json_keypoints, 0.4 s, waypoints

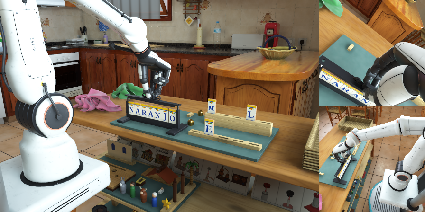R 545 -7 146, 1 0 -100, 100 0 1, 7, tips 21 52 176, 33 80 178, 9 80 178, -14 60 80, -31 60 72. Camera -351 -650 425, 79 54 -29, 56 -83 -1
{"arm": {"points": [543.9, -7.4, 266.2, 531.5, -6.9, 146.2, 558.1, -6.9, 146.3], "thumb": [21.2, 52.1, 176.4], "index": [33.4, 80.2, 177.6], "middle": [8.8, 79.7, 177.9], "ring": [-14.3, 59.9, 79.6], "little": [-31.2, 59.5, 72.1]}}

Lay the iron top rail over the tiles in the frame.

{"arm": {"points": [544.5, -6.0, 262.5, 534.4, -7.2, 142.5, 554.4, -6.8, 142.5], "thumb": [23.1, 71.6, 169.6], "index": [31.7, 71.2, 174.2], "middle": [8.1, 70.1, 173.1], "ring": [-14.7, 60.3, 79.4], "little": [-30.6, 59.5, 71.9]}}
